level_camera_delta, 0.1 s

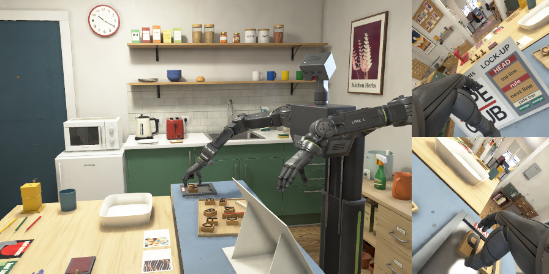R -78 557 1790, 0 100 2, -99 0 -15, 60, tips 12 3 105, 20 75 106, 5 75 105, -9 34 55, -18 33 47. L 274 339 1061, 0 100 0, 92 0 39, 81, tips 13 10 103, 18 -89 104, 3 -90 105, -11 -90 102, -24 -88 86. Base. Camera 610, 0 16 99, 100 1 0

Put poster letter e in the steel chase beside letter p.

R524479472499479499499t500500500i500500500m500500500r500500500l501500500 L500500500500500500500 B500500500
